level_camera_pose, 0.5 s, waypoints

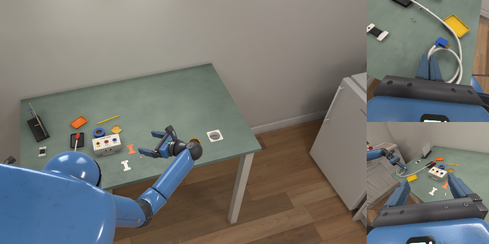R -145 1131 922, -84 31 44, 47 0 88, 94. L -697 1365 903, 65 64 41, 53 0 -85, 7. Base. Camera 1402, 0 74 68, 100 0 0
R464783481416531544547500588094 L326841476565564541553500415007 B500500500

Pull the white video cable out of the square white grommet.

R464783481416531544546500589094 L325844477565564541553500415000
